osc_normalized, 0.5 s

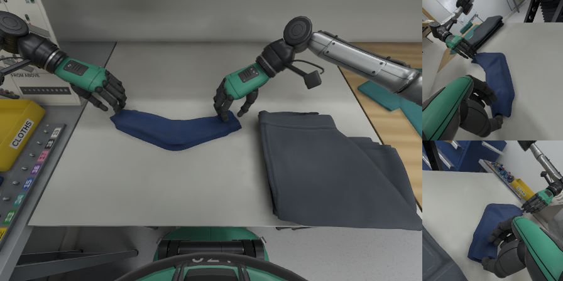R 464 -61 838, -5 12 -99, -31 94 13, 30, tips 15 25 125, 21 70 125, 4 70 125, -12 70 122, -28 72 109. L 489 287 838, -3 -12 -99, 18 98 -12, 28, tips 15 -26 124, 21 -69 125, 4 -70 125, -12 -70 122, -28 -72 109. Base. Head 0 48. Camera 163 0 1210, 50 0 -86, 0 -100 0

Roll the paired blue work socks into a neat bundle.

[-0.002, -0.012, -0.027, 0.004, 0.004, 0.023, 0.37, 0.000, 0.000, 0.000, 0.000, 0.000, 0.000, 0.000, 0.000, 0.000, 0.000, 0.000, 0.000, 0.000, 0.000, 0.000, -0.004, 0.002, -0.021, 0.004, 0.004, -0.020, 0.37, 0.000, 0.000, 0.000, 0.000, 0.000, 0.000, 0.000, 0.000, 0.000, 0.000, 0.000, 0.000, 0.000, 0.000, 0.000, 0.000, 0.000, 0.000, 0.000, 0.000]
